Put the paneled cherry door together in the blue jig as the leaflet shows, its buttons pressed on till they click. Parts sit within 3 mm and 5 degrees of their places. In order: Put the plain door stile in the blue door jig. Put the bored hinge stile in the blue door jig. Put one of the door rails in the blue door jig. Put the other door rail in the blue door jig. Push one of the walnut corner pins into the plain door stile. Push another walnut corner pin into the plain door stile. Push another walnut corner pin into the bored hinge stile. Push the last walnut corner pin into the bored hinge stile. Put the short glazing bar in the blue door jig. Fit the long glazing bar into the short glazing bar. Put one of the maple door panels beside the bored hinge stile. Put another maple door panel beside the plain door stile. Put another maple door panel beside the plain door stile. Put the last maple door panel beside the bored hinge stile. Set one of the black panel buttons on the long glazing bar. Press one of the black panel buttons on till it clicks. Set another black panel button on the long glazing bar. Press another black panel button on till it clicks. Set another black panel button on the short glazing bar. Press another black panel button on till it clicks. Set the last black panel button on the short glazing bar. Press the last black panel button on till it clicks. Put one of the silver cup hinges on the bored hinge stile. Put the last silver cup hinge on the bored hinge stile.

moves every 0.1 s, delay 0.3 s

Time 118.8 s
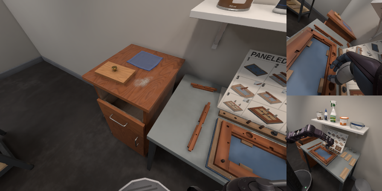C548 R633603277500600500439500579016t512525605i520554605m505554605r492533555l482533550e606518231

hold
hold
hold
hold
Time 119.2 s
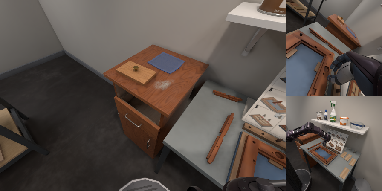C548 R634603276500600500439500579016t512525605i520554605m505554605r492533555l482533550e607518231

hold
hold
hold
R506502506500503500500
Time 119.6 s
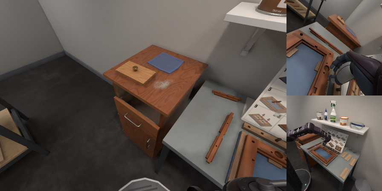C548 R633603277500600500439500579016t512525605i520554605m505554605r492533555l482533550e606518231

R513505512500507500500
R522510520500513500500
R529513525500516500500
R530514525500516500500
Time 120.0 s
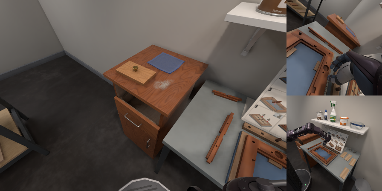C548 R636604279500600500442500582016t512525605i520554605m505554605r492533555l482533550e607520233

R526513522500514499500
R517511515500511499500
R510509509500507499500
R503505504
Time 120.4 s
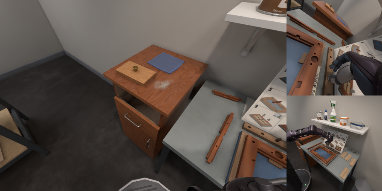C548 R647609287499600500460500592016t512525605i520554605m505554605r492533555l482533550e611528240

R500502502
hold
hold
hold
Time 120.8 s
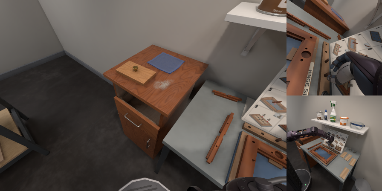C548 R650612290500600500466500594016t512525605i520554605m505554605r492533555l482533550e612531242

R499505499
R499511499
R499514500
R499512500
R498507501
hold
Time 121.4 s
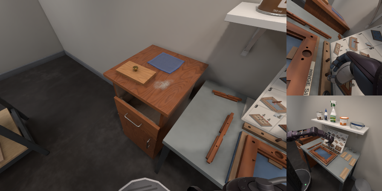C548 R650614290500600500466500594016t512525605i520554605m505554605r492533555l482533550e612533243

hold
R499499500t500506500i500496500m500495500
hold
Rt500507500i500496501m500495500
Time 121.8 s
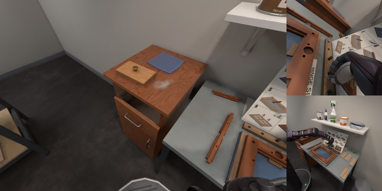C548 R650617290500600500466500594016t512525605i520554605m505554605r492533555l482533550e613535243

Rt500506499i500495500m500495499
Rt500506500i500494500m500495500
Rt500502500m500499500
Rt501506498i499497499m500499499r500500499
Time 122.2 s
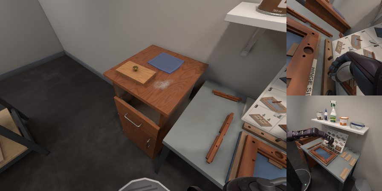C548 R650617290500600500466500594004t512532605i520549606m505548605r492533555l482533550e613535243

Rt502508496m500499498r500500498l501500498
Rt502511496i498495498m500496498r500500497
Rt502509498
Rt501508498i498493498r500500498l500500498
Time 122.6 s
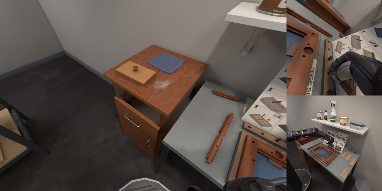C548 R650617290500600500466500594002t512533605i521548606m505547605r492533555l482533549e613535243

R499497500
R499495500
R499488500m500496499r500501498l500501498
R499480499
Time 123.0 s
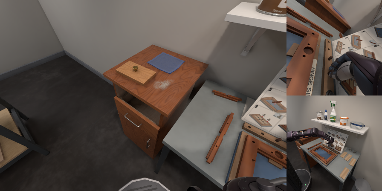C548 R650617290500600500466500594001t512533605i520548606m505546605r492533552l482533547e613534243

R503472490500505500500
R509470479500511500500
R514476469500516500500
R516486464500518500500
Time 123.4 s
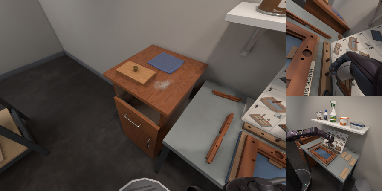C548 R650610288500600500467500595001t512533605i520548606m505546606r492534550l482534545e611530241

R518494461500519500500
R518497461500520500500
R519499460500521500500
R518499460500521500500
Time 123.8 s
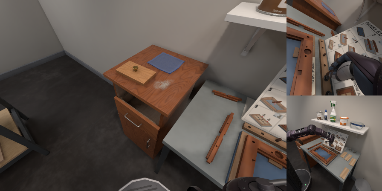C548 R657603275500600500490500599001t512533605i520548606m505546606r492534550l482534545e609524234

R518499461499520500500
R517500462499519500500
R516501465499518500500
R514502468500516499500
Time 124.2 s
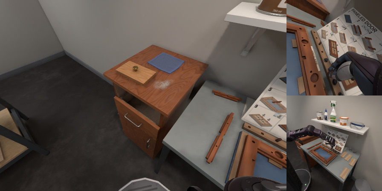C548 R664603259500600500518500598001t512533605i520548606m505546606r492534550l482534545e608524227

R510504477500512499500
R506505486500508500500
hold
R500501500
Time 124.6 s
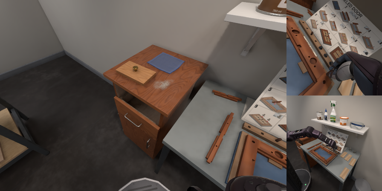C548 R670604246500600501539499592001t512533605i520548606m505546606r492534550l482534545e607526222

hold
hold
hold
hold
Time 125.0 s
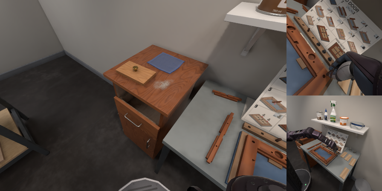C548 R671605245500600500542500591001t512533605i520548606m505546606r492534550l482534545e607527222

hold
hold
Rt503508498r500501499
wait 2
R498502500502500499500
R497506499504500498500
R497511499504500498500
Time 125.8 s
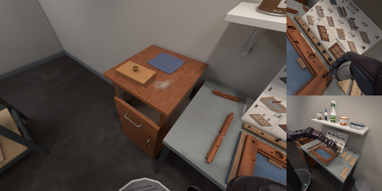C548 R671605245500600500542500591001t513533605i520548606m505545605r492535549l482534545e607527222

R498513500t501509497m500498499
R499512501
R499509501
hold
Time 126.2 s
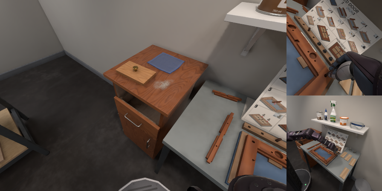C548 R671609245501600505542495591001t513533605i520548606m505545605r492535549l482534545e607530219

hold
hold
R499505501
R499510501
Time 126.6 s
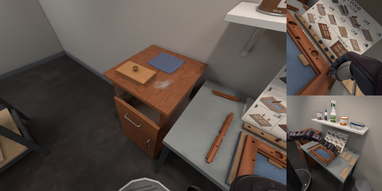C548 R671612244502600505542495591001t513533605i520548606m505546605r492535549l482534545e608532219

R499509501
R499505500t500506498i499495498m500498499
R498502501t500502500i500498500m500499500
Rt500499500i500501500m500501500
Rt500497500i499503500m500503500
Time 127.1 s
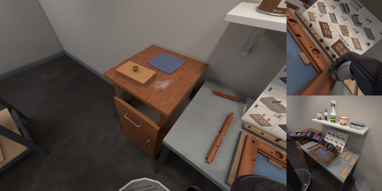C548 R671615244501600505542495591001t513533605i520548606m505546605r492535549l482534545e608534219

Rt501494500i500505500m500505500
Rt501491500i499506499m500508500r500499502l500500501
Rt500491500i500503499m500506500r500498503l500500502
Rt500492499i500500499m500502499r500498503l500499504
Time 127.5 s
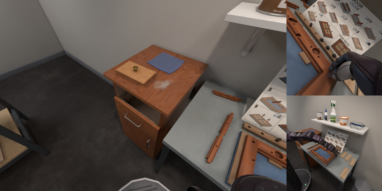C548 R671615245502600505542495591003t512532605i520550607m505547606r492535549l482534545e609534219

R498499500i500498500m500499500r500499503
R498491500t500495500
R497484503t500496501i499500500m500501500r500501503l501499502
R490483518497503501500t500501501i500501500m500501500r500500501l501500501
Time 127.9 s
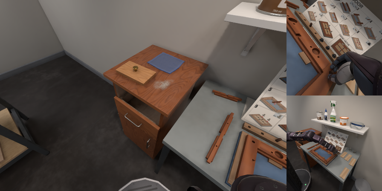C548 R671615245502600505542495591015t513527604i520554606m505554605r492533552l482534547e609534219

R480488534495505502500r500501501e495471513
R473494545496506502500t500503500e495472515
R471497549499506500500
R470499550500507500500
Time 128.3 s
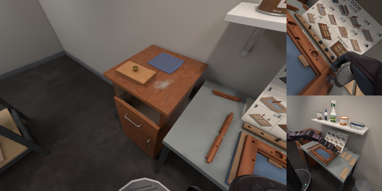C548 R669610249501600502544498590018t512522604i520553606m505554605r492533555l482533550e607526222

R470500550500507500500
R470499550500507500500
R470499549500507500500
R471499548501506500500
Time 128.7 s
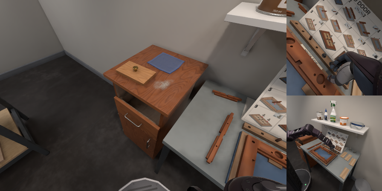C548 R660610264500600500550500586017t513524604i520554606m505554605r492534555l482533550e605519225

R472500546501506500500
R476501540500505500500
R480503533500505500500
R486504523
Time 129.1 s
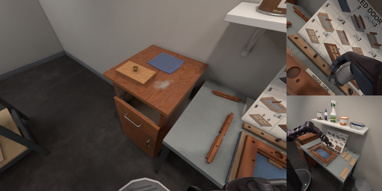C548 R647609286500600500559500581017t513524604i520554606m505554605r492534555l482533550e605515234

R491505514501502500500
hold
hold
hold
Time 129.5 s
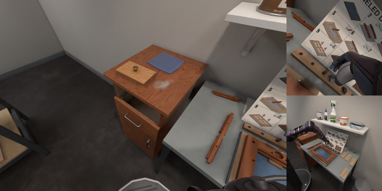C548 R640611297500600500564500577017t513524604i520554606m505554605r492534555l482533550e607517238

hold
hold
hold
R500500500
hold
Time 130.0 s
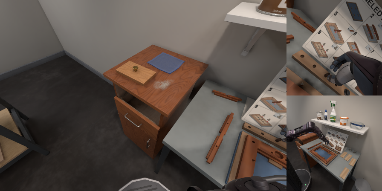C548 R640611298500600500564500577017t513524604i520554606m505554605r492534555l482533550e607518238

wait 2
R498506500
R498512500
R499514500
R499512500
R499507500
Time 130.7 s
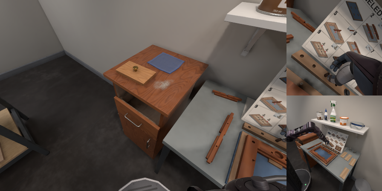C548 R640613298500600500564500577017t513524604i520554606m505554605r492534555l482533550e608520238

hold
hold
Rt500505500i500494500m500495500
hold
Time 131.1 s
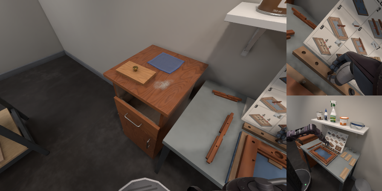C548 R640617298500600500564500577017t513524604i520554606m505554605r492534555l482533550e609523237

Ri500493500m500494500
Rt500504500i500493500m500494500
Rt500504500i500494499m500494499
Rt500501500m500498499
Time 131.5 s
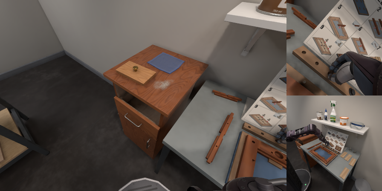C548 R640617298500600500564500577007t513529604i520548606m505549606r492534555l482533550e609523237

Rt501505498i499497498m500498498
Rt501507497r500500498l500500498
Rt501508498i499497500m500497499
Rr500500498l500500498
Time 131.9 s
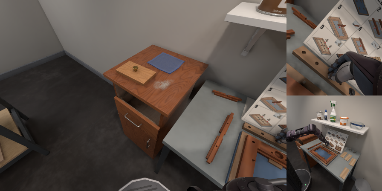C548 R640617298500600500564500577003t512529605i520544605m505546605r492534555l482533550e609523237

Rm499496499r500500498l500500498
R499498500i499495498m499495498r500500498
R499495500
R499487500t501505498i499498499m500496498r500501498l500501498
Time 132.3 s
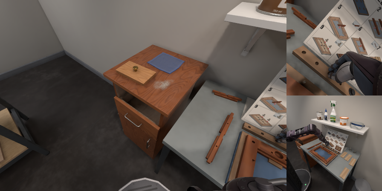C548 R640617298500600500564500577002t513531605i520544606m506547606r492534553l482533547e609523237

R496478500i500502500l500501499
R485470499
R470468498m500497499
R455476497r500500501e486477487
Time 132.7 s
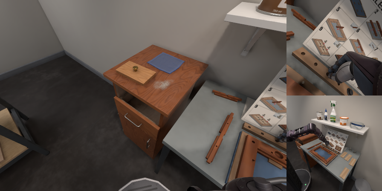C548 R640613298500600500564500577001t512530604i520541605m505546605r492534550l482534545e607519238

R447488496
R448497496t501507498m500496498
R457501497i500501500r500500499
R470505498
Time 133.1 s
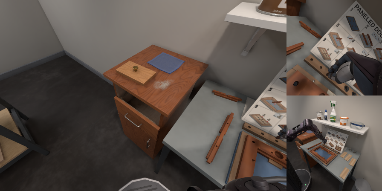C548 R625603297500600500564500577001t512530604i520541605m505546606r492535551l482534545e603510233

R481507499
R490505500t501506498
Ri500502500m500497498
hold
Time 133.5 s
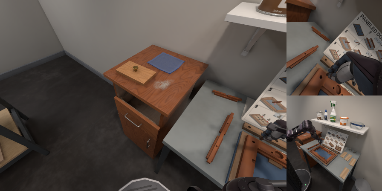C548 R612605295500600500564500577001t512530604i520541605m505546606r492535550l482534545e604513230

Rr500500501
hold
R500502501499500501500
R501505502498500504500
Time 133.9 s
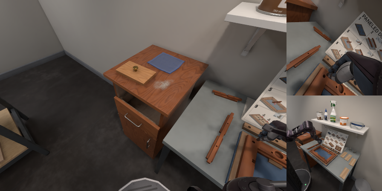C548 R611605295500600500564500577001t512530604i520542605m505547605r492534550l482534545e604514230

R501508503498500505500
R500510502
R499510501
R498509500
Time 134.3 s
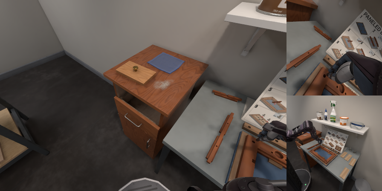C548 R611607296496600498564504577001t512530604i520542605m505547605r492534551l482534545e604514232

R498508500
R499507500
hold
R499502500
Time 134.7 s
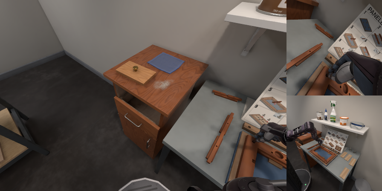C548 R611611296495600498564505577001t512530604i520542605m505547605r492534551l482534545e606517232

hold
hold
hold
R499505501
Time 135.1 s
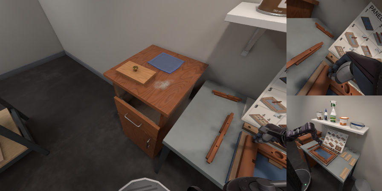C548 R611612296495600498564505577001t512530604i520542605m505547605r492534551l482534545e607518233

R499509501
R499510501
R499506500t500504499i500501500m500497499
Rt500501500m500499500
Rt500499500m500501500
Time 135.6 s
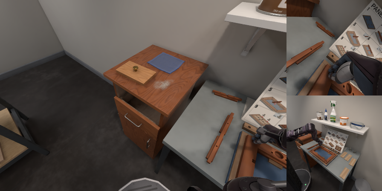C548 R611615296495600498564505577001t512530604i520542605m505547605r492534551l482534545e608521233

Rt500497500i500504501m500504500
Rt501496500i500508502m500506500
Rt501495500i501515501m500506500r500500502l500499502
Rt501498500i501512499m500506501r500499502
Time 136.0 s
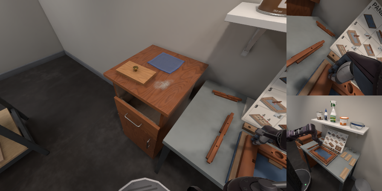C548 R611615296495600498564504577003t512528604i519541605m505548605r492534551l482534545e608521233

Rt500501500i501516497m500502500r500499503l500499503
R500500501i501513497
R500492501i500502500l500499502
R499485504500499499500t500495500i500500502m500506501r500500501l500500501
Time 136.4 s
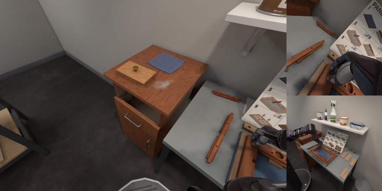C548 R611615296495600498564504577016t513525604i520554604m505553605r492534553l482533548e608521233

R495485518501497497500t500495500i500498502m500505501r500500501
R492490536502496495500
R491496549502494496500m500501500
R492499555501493498500
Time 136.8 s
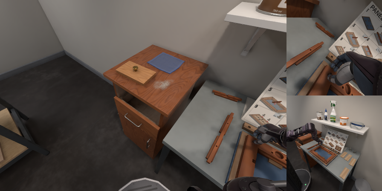C548 R611611298497600499563503578022t512523604i520558605m505557605r492533555l482533549e607519234

R493500556500493500500
R495499556500494500500
R500499555501495500500
R506499555501495500500
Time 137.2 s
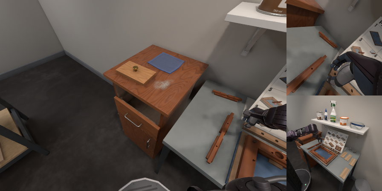C548 R608610318500600499556500583024t512521604i520558605m505558605r492533555l482533549e610526246

R513499554501496500500
R519499552501497499500
R524500548
R526502544501499499500
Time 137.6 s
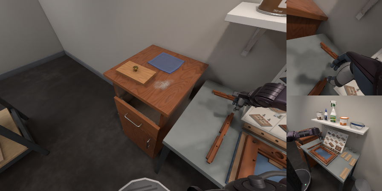C548 R610610340499600499550501586024t512521604i520558605m505558605r492533555l482533549e612541258

R523507535
R517510527500499499500
R510511516
R504510508
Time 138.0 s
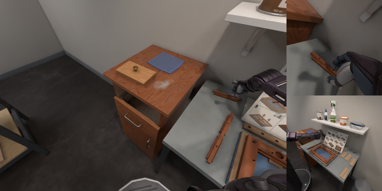C548 R620611357499600500549501587024t512521604i520558605m505558605r492533555l482533549e609561269

R502507502
hold
hold
hold
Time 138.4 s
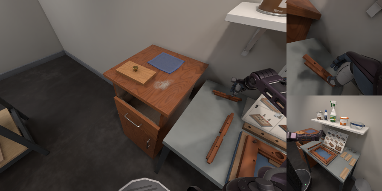C548 R623616361500600499548501588024t512521604i520558605m505558605r492533555l482533549e606566274

R499505499
R499510499
R499513499
R499511499
R499506499
